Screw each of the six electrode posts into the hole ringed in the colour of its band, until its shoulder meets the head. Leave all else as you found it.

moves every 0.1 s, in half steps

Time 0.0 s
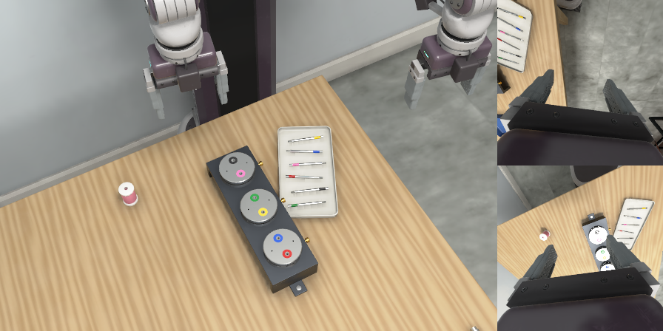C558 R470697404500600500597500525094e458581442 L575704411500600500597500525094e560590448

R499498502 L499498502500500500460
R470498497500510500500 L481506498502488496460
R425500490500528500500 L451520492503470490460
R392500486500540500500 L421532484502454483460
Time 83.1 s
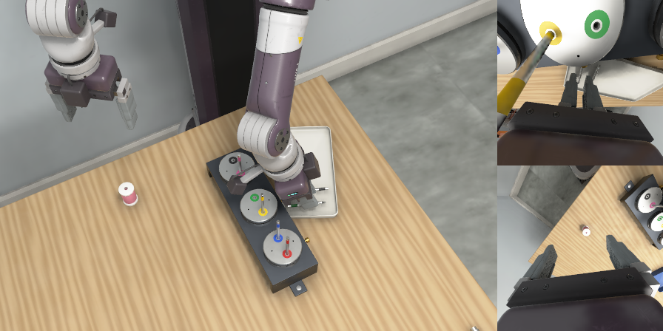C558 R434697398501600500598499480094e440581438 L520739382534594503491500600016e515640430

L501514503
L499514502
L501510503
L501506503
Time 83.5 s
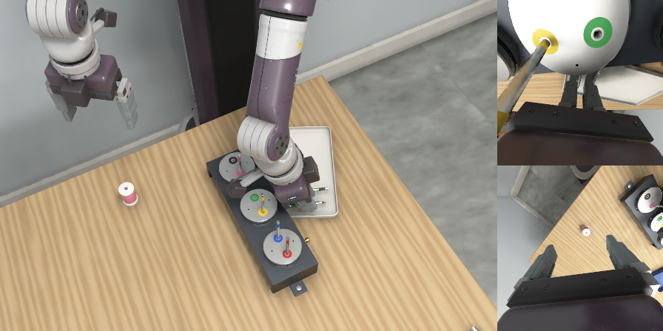C558 R434697398501600500598499480094e440581438 L520742381534594503491500600016e515643430

L501504503
L501502503
hold
hold
L502498501
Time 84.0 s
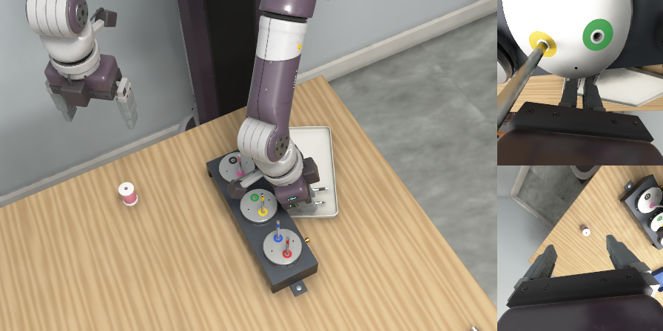C558 R434697398501600500598499480094e440581438 L520742382534594503491500600016e515643430

L502498501500500500484
hold
hold
hold
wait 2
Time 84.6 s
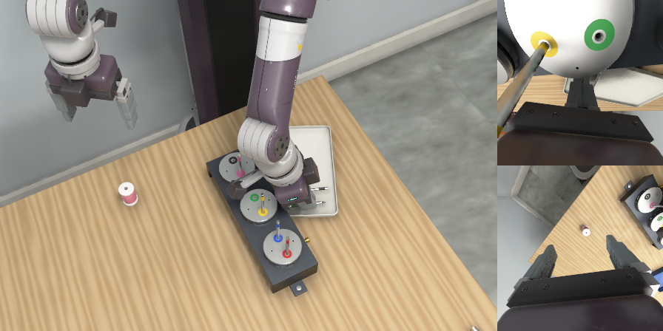C558 R434697398501600500598499480094e440581438 L520742381534594503491500600004e515643430

L509472509501496512500
L517446515502492528500
L522434519506490543500
L519436520509492551500
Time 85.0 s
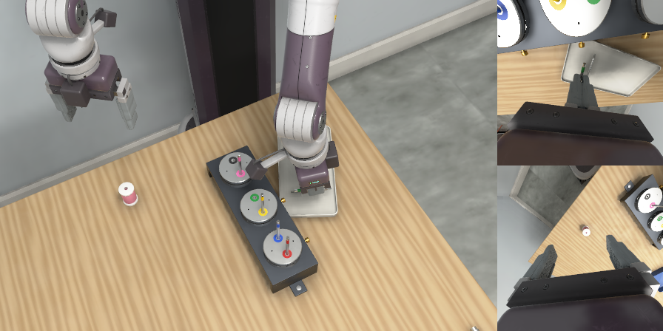C558 R434697398501600500598499480094e440581438 L523732385511599507487495599004e523629430

L511456514507506537500
L503478508503526517500
L497488507501548507500
L493490505499568506500
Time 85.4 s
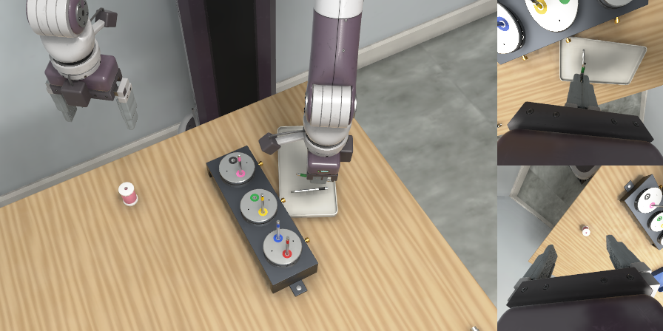C558 R434697398501600500598499480094e440581438 L523727386500600508508492599004e529622431

L492492507498586508500
L494494508498598508500
L495494506497602507500
L493494505497604507500
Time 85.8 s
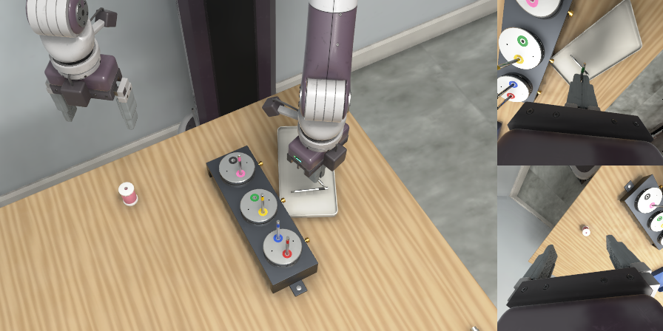C558 R434697398501600500598499480094e440581438 L521726387500600507579496561004e528620432

L491494505498608508500
L492494503498608508500
L492494503497606507500
L491496505497606507500
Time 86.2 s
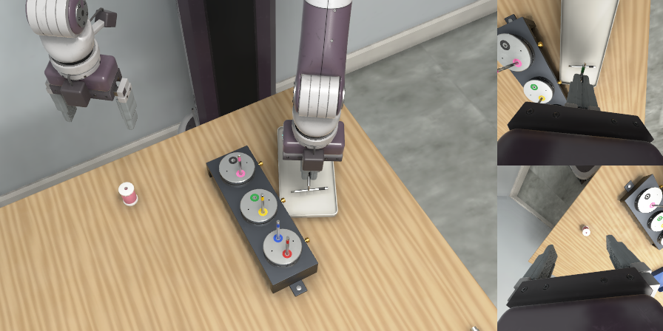C558 R434697398501600500598499480094e440581438 L519725387500600505599501483004e527619433

L491496505496608505500
L491496505496608505500
L491494505496606505500
L491494505496608505500
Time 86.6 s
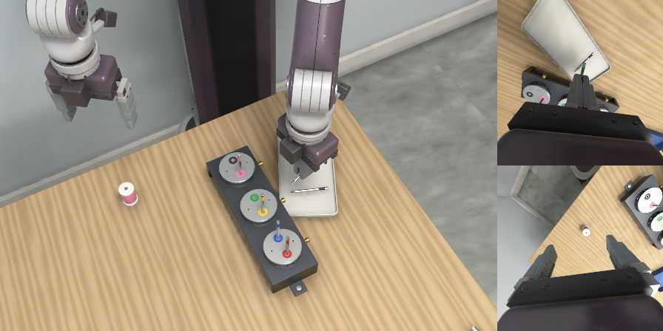C558 R434697398501600500598499480094e440581438 L517725388500600503562503422004e525617434

L491494505494608504500
L489494504495606502500
L489492504493604501500
L488492506488600501500
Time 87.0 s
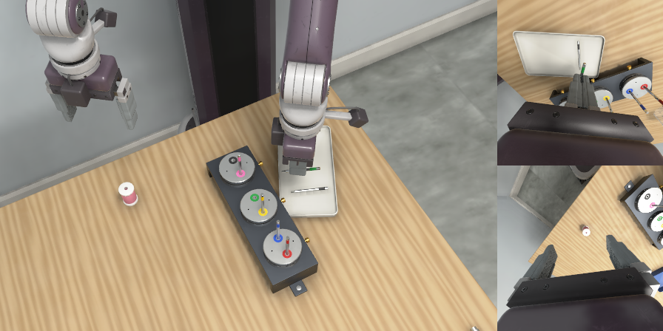C558 R434697398501600500598499480094e440581438 L514724388499600498475498403004e524615435

L485490504471592500500
L483486498452586499500
L483482498434576495500
L482478496419566492500
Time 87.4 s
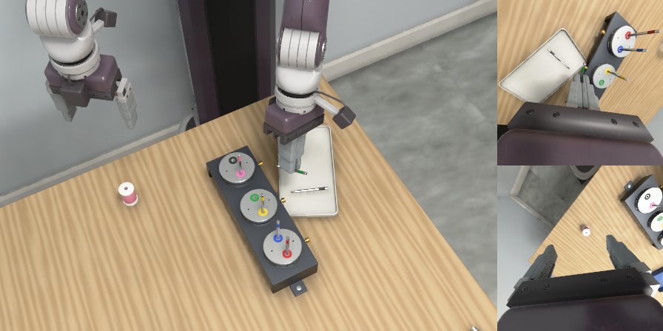C558 R434697398501600500598499480094e440581438 L510721388491592461423469444004e523608442

L478474494411560491500
L478474494408554483500
L478476496417546478500
L479480497431540473500
